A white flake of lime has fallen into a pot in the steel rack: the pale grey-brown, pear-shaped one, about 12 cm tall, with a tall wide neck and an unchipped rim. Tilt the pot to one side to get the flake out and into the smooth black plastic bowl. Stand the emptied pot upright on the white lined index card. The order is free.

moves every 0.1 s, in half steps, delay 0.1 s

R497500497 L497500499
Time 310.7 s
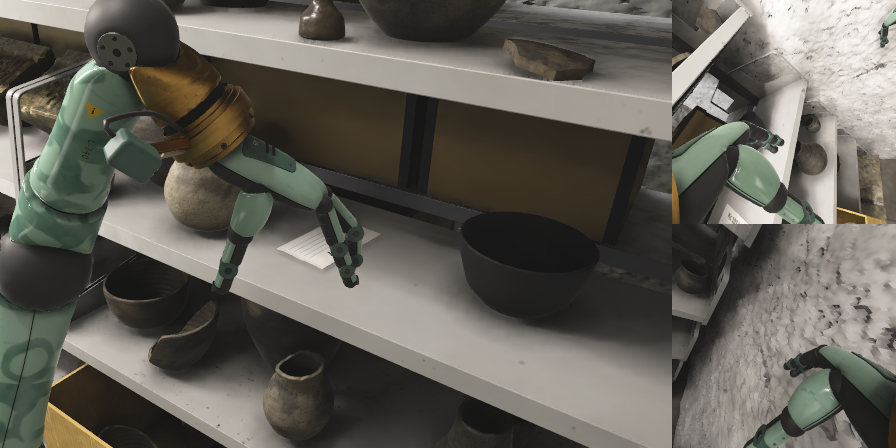C526 R554605264500600500597500523081t513490603i518589604m503590605e478565244 L493560346500600500403500477081t513510603i518411604m503411605e442562349

L497498514494498492500
L499494539487494479500
L498492557482490473500
L493492563482488471500
L487492564482488471500
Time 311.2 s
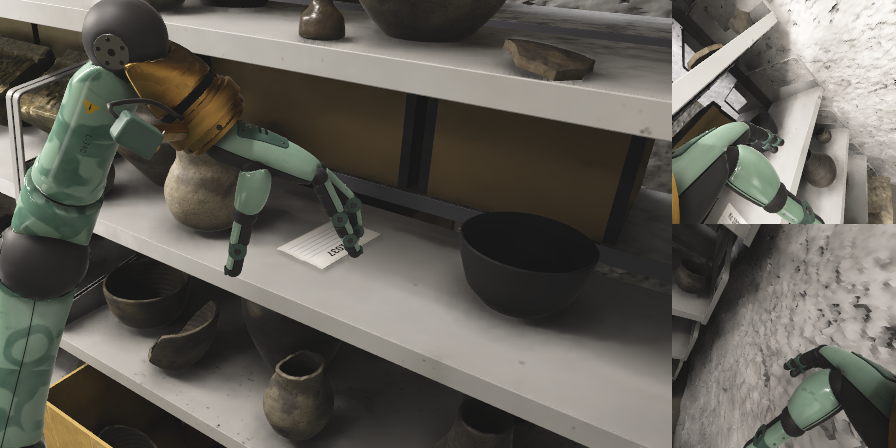C526 R554605264500600500597500523081t513490603i518589604m503590605e478565244 L494559354515598491405512471081t513510603i518411604m503411605e438565357

L481490560482488471500
L475490556483486470500e473538550
L468490554484484472500e478542548
L462492555482482473500e481544544
L457492554483482475500e484544539
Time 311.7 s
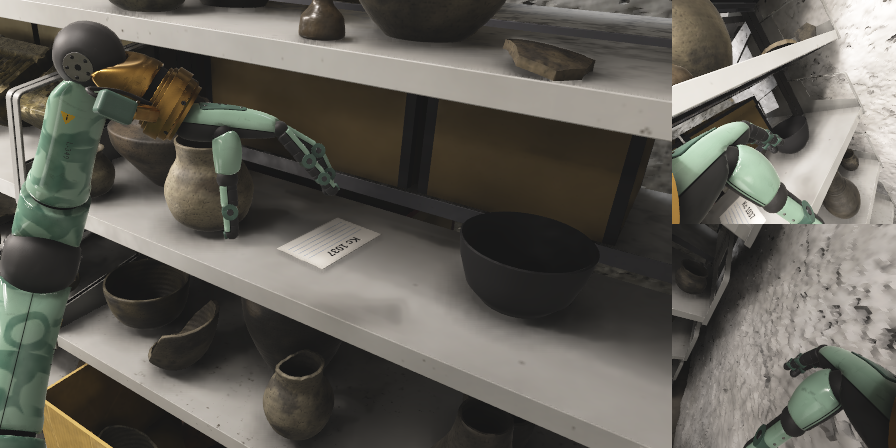C526 R554605265500600500597500523081t513490603i518589604m503590605e478566244 L489556371543588479416531456081t513510603i518411604m503411605e430575371

L455494553483482475500e485542532
L452494552483482475500e484542528
L463496537488486481500e491530519
L484498513
R498502496 L497500497500498500500
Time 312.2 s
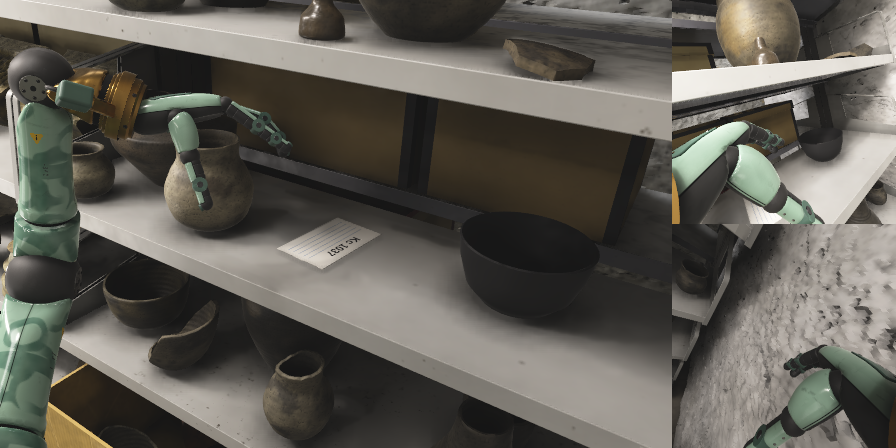C526 R554605265500600500597500523081t513490603i518589604m503590605e478566244 L479554385564573475431540439081t513510603i518411604m503411605e425585380

hold
hold
hold
hold
L494498496
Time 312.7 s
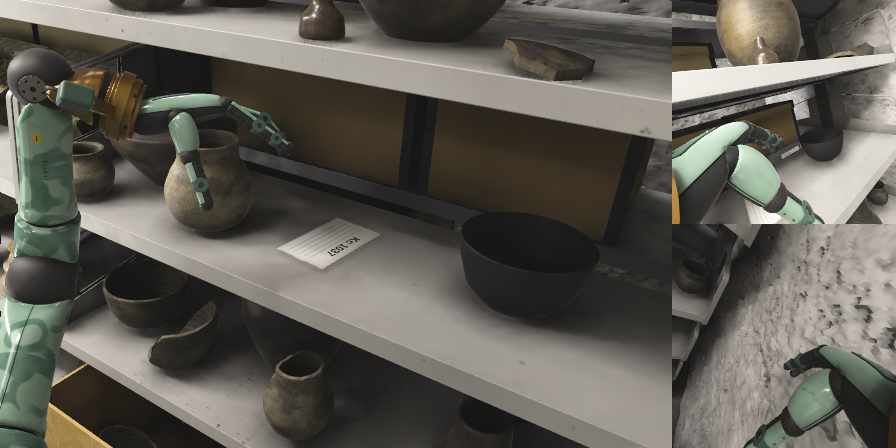C526 R554605265500600500597500523081t513490603i518589604m503590605e478566244 L479554384564573476431540439081t513510603i518411604m503411605e425586380

hold
hold
L498500494
hold
hold
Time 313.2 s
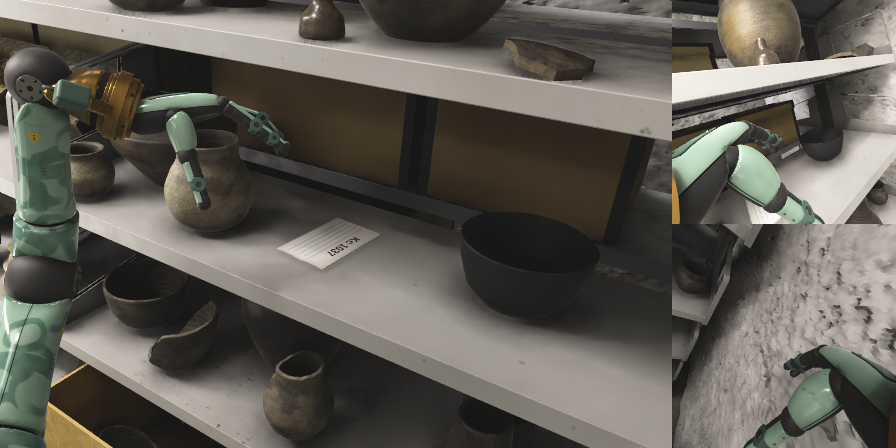C526 R554605265500600500597500523081t513490603i518589604m503590605e478566244 L478554384564573476431540439081t513510603i518411604m503411605e425585380

Lt500503499i500496498m500498499
Lt500510495i500489494m500493496
Lt498515491i500484490m500487492
Lt500516489i500482488m500486491
Lt499512491i500486490m500486490
Lt499507493i500491492m500490492
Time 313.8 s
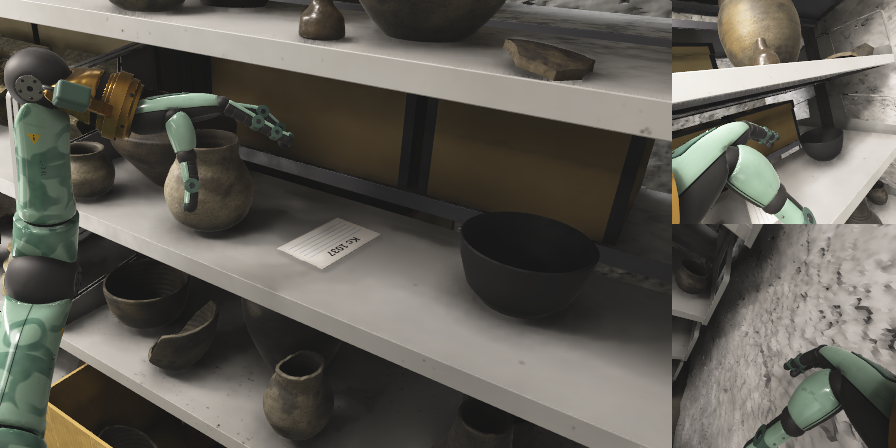C526 R554605265500600500597500523081t513490603i518589604m503590605e478566244 L478554384564573475431540439081t512524596i518399598m503399599e425585380

Lt499504496i500494493
Li500495495
Lt502501499i500496495
L494500500499498498500t502497503i500509506m500504504
L476500516494490490500t502491508m500512509
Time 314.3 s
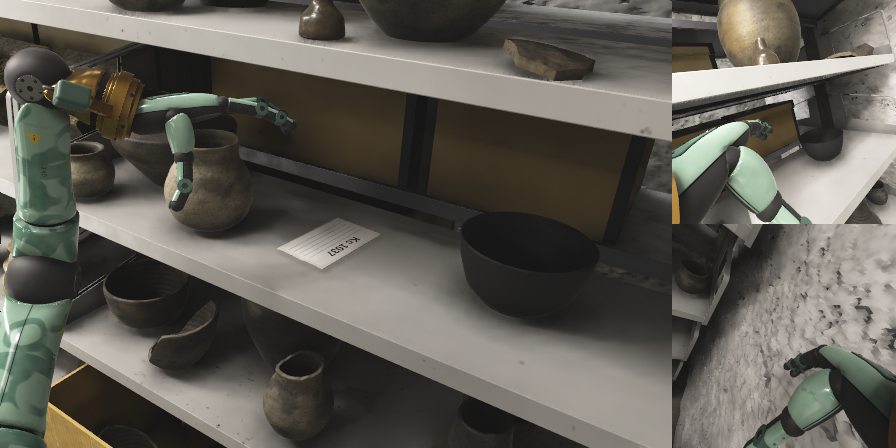C526 R554605265500600500597500523081t513490603i518589604m503590605e478566244 L478554384564573475431540439081t511531589i518389590m503389591e425585380

L458500535487482479500t500489508e491534519
L447502544484478476500i500506504m500505504e493540520
L445504546482476477500t500497502i500504502m500500499e489538515
L448502543484474476500t500496501i500510504m500503500e483536511
L449502538484474476500t500502498i500501500m500502501e482534509
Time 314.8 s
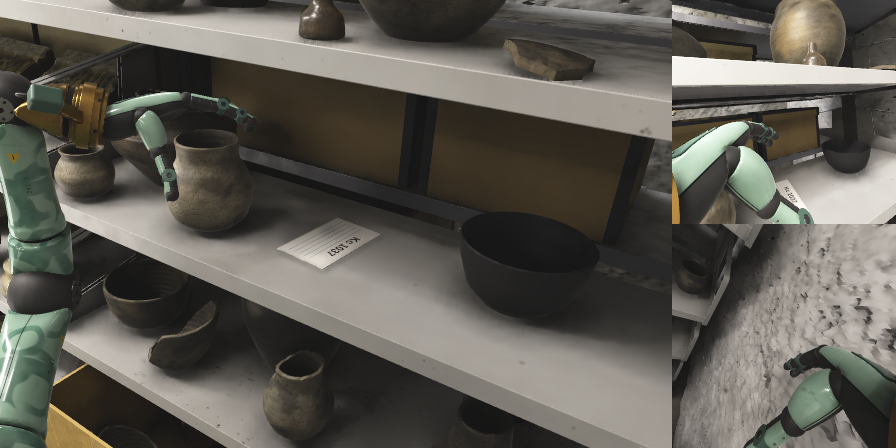C526 R554605265500600500597500523081t513490603i518589604m503590605e478565244 L469554394578558479449542425081t513521598i517401598m503399598e422593383

L449504534485476478500t500500501e486530508
L449504534485476478500t500494503i500503501m500502501e488530507
L450506536483474479500t500501500i500498499m500500501
L447508535483474479500t500497501i500501500m500501500
L448510532483474479500t500503499i500496499m500499501
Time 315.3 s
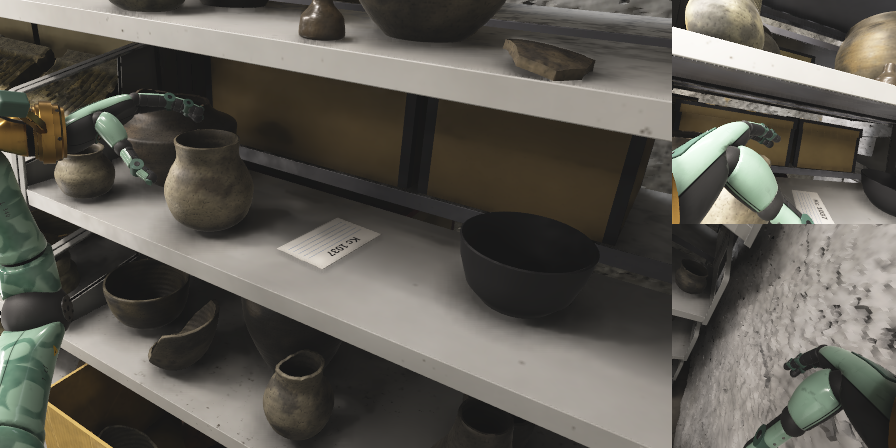C526 R554605265500600500597500523081t513490603i518589604m503590605e479566244 L456554405592537492478537410081t513517600i517405600m503402600e417602385

L452510530483474481500m500499500
L454510530483474481500t500502499m500499500
L456512529482474482500
L462516529479474485500
L470520527477474486500
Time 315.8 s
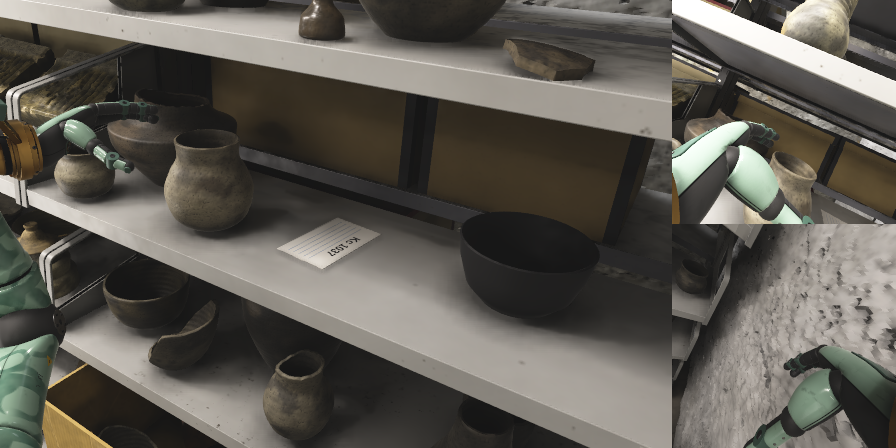C526 R554605265500600500597500523081t513490603i518589604m503590605e479566244 L443557415597519511506522403081t513520598i517401599m503401600e414608386

L483522527478474488500
L495520526478476489500
L500512515485484495500
hold
hold
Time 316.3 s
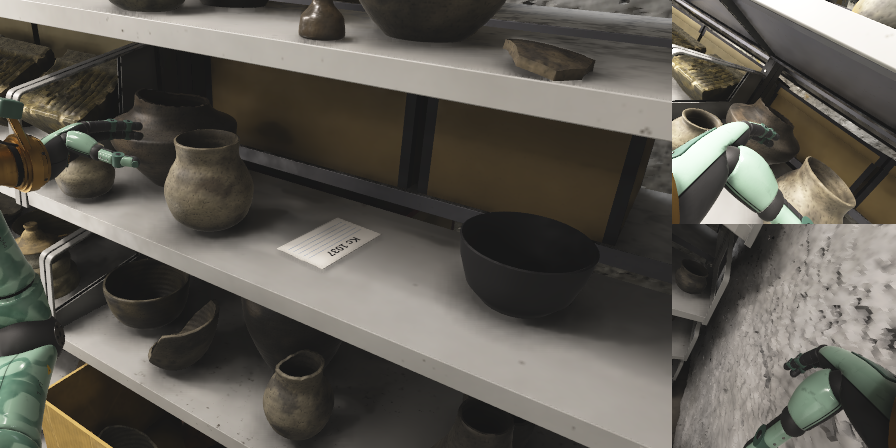C526 R554605265500600500597500523081t513490603i518589604m503590605e479566244 L439562423595513529529502404081t513520598i517401599m503401600e413612386

hold
hold
hold
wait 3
L533502506498492501500
L566506514494484502500
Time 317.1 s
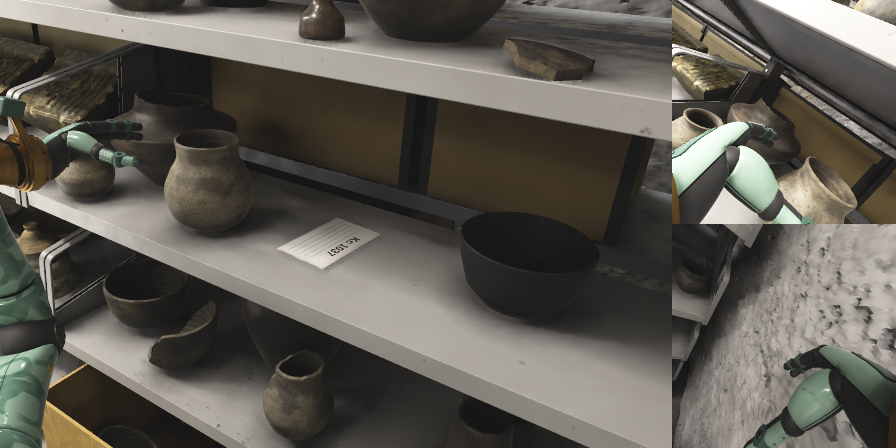C526 R554605265500600500597500523081t513490603i518589604m503590605e479566244 L440562424595514529530501404081t513520598i517401599m503401600e413611386

L570510517496486502500
L556508516500490500500
L542506513
L532504509500498500500
L525504507
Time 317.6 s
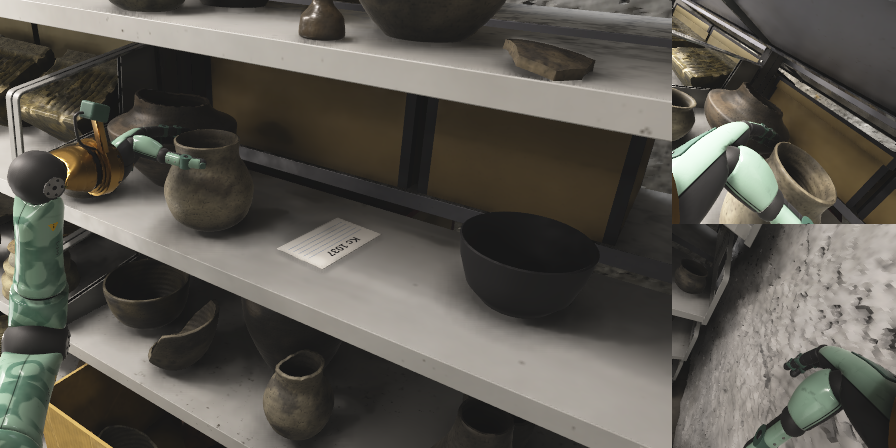C526 R554605265500600500597500523081t513490603i518589604m503590605e479566244 L456564429591516538539500408081t513520598i517401599m503401600e415612386

L522504506500498500500
L514502503
hold
hold
hold
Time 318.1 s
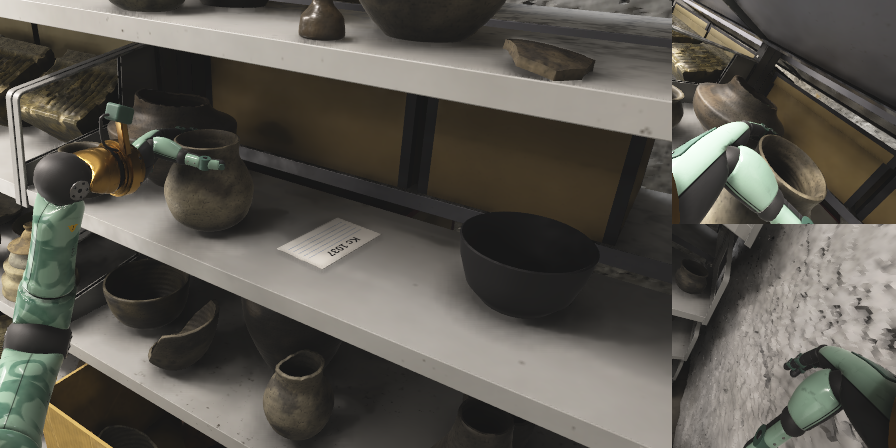C526 R554605265500600500597500523081t513490603i518589604m503590605e479566244 L461565431591516539540500408081t513520598i517401599m503401600e415612386

Lt500497502i500506504m500504503
Lt500488506i500514507m500512506
Li500515506m500512505
Li500503501m500513503
Lt500499500m500511500
Lt500497501i500499500m500500501
